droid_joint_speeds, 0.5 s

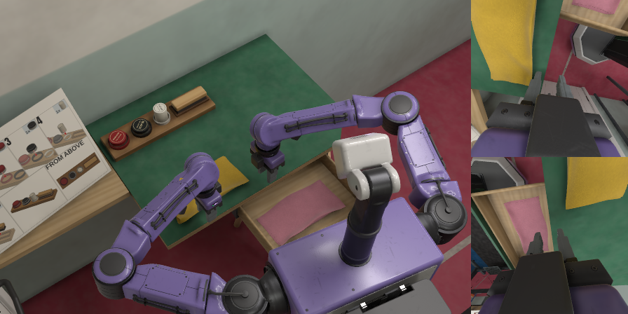R joints 99 18 77 91 -52 -96 -3, 479 6 893, -1 -1 -100, 97 25 -2, 31. L joints 94 59 83 120 -58 -104 17, 433 212 892, 0 -1 -100, -97 -24 0, 33. Torso joints 703. Base. Camera -371 440 2368, 53 -21 -82, -40 -92 -2

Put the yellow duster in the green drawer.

[-0.04, -0.36, 0.01, -0.51, 0.07, -0.05, -0.14, 0.63, 0.01, 0.09, 0.00, -0.20, 0.02, -0.02, -0.26, 0.65, -0.002, 0.000, 0.000, 0.000]
